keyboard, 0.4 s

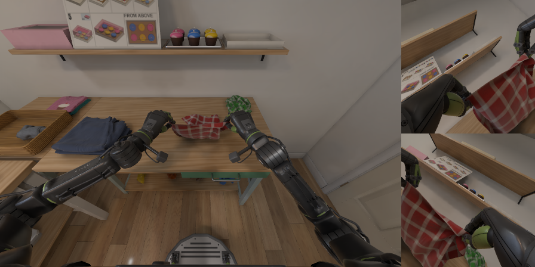R 111 369 422, -27 65 71, -24 -76 60, 0, tips 15 40 125, 19 53 126, 5 51 127, -12 47 121, -28 49 109. L -120 370 423, 28 65 71, -25 76 -60, 0, tips 13 -43 123, 22 -48 125, 5 -49 126, -12 -47 122, -28 -49 109. Base. Head 0 46. Camera 1430, 0 72 70, 100 0 0

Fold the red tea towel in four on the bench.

R> f68 s70 k2 q2 l1 L> a1 f67 s70 k2 e2 j1
